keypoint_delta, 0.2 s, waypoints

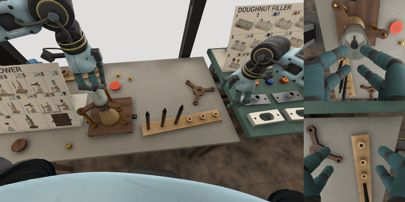R 321 466 310, 0 100 0, 9 0 -100, 75, tips 19 -46 131, 19 45 131, -19 46 131, -19 -46 131. L -178 340 276, 1 100 0, -7 0 100, 17, tips 19 16 130, 19 -17 131, -19 -13 130, -19 13 130. Base. Camera 619, 0 85 52, 100 0 0

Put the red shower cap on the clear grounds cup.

R500500500500500496500500505t500500500i500501500m500500500r500500500 L500499500500501505501501496t500501501i500500500m500496501r500504502 B500500500
